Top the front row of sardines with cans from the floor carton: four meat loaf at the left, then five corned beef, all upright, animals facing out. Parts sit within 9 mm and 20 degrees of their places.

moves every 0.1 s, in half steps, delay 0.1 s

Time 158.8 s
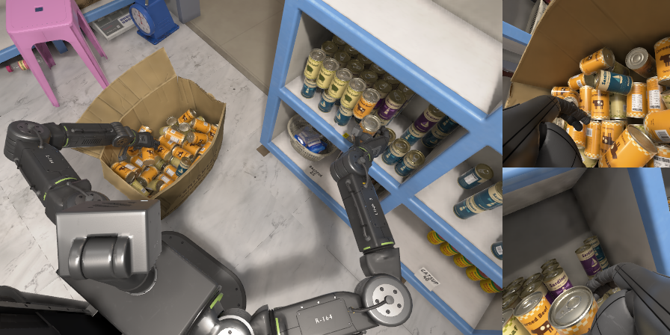C563 R592674371505541591600500495047t512509605i519568605m505568605r491535547l482535542e573662257 L405781410472593525406479474066t512500605i520421605m505421605r492466555l482467550e358684355

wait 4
R501496497
hold
hold
R518500517 L499528498498500497500
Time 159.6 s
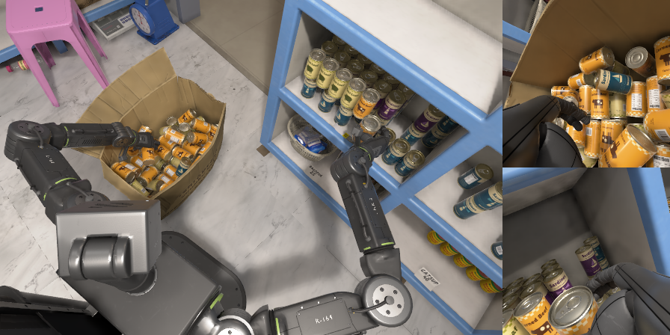C563 R592674371505541591600500495047t512509605i519568605m505568605r491535547l482535542e573662257 L405780410472592526406479474066t512500605i520421605m505421605r492466555l482467550e358684355

R538502537497500499500 L497560499495502496500
R558506560496502500500 L496584500495502496500
R566508569496502500500e473498577 L491588501496502498500
R565510568497502502500 L489576502
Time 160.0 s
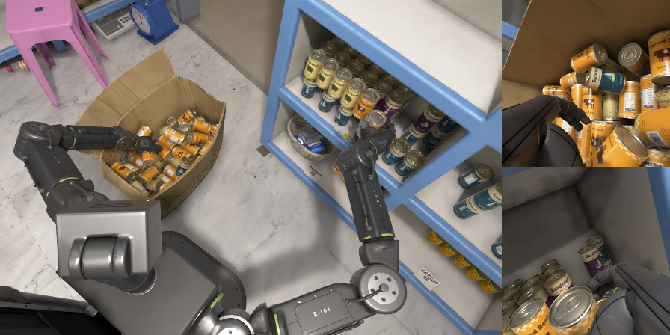C563 R600675379505543590600500495047t512509605i519568605m505568605r491535547l482535542e570662266 L405792410474594523405480476066t512500605i520421605m505421605r492466555l482467550e363690359

R558510560 L488562503499500498500t500498500i500503500m500503500
R540510543498500501500 L488548503t500496500i500505500m500505500
R522510526 L489538502500500500500t500496500i500505500m500505500
Lt500496500i500505500m500505500
